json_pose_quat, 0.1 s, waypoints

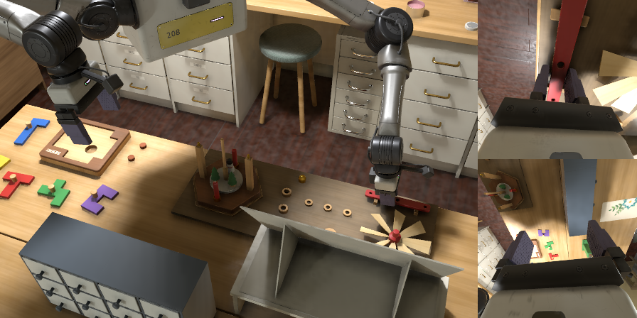R 389 -343 525, 18 12 -98, 66 -75 3, 94. L 535 330 39, 14 12 -98, 63 -77 0, 29. Base. Camera 1169 -419 1149, -63 30 -72, 47 88 -5
{"right": {"position": [0.389, -0.343, 0.525], "rotation": [0.023, -0.929, -0.355, -0.105], "gripper": 0.094}, "left": {"position": [0.535, 0.330, 0.039], "rotation": [0.032, -0.938, -0.335, -0.084], "gripper": 0.029}, "base": [0.000, 0.000, 0.000]}

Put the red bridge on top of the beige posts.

{"left": {"position": [0.535, 0.330, 0.040], "rotation": [0.029, -0.940, -0.331, -0.081], "gripper": 0.017}}
